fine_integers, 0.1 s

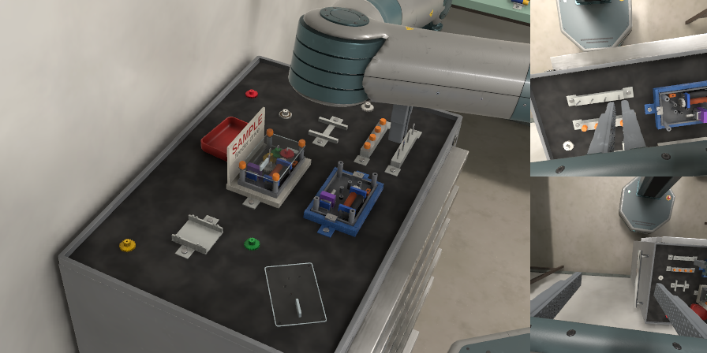R 471 -226 416, 0 0 -100, 0 100 0, 128. L 445 142 72, 0 1 -100, -9 100 1, 12. Base. Camera 122 1153 858, 38 -65 -66, -85 -53 3
47124,-22613,41593,1,-31400,-20,12800,44529,14218,7197,-1387,31359,129,1171,0,0,0

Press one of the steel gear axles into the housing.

47116,-22492,41598,1,-31408,-4,12800,44512,14284,6203,-1392,31346,26,1171,3,6,0
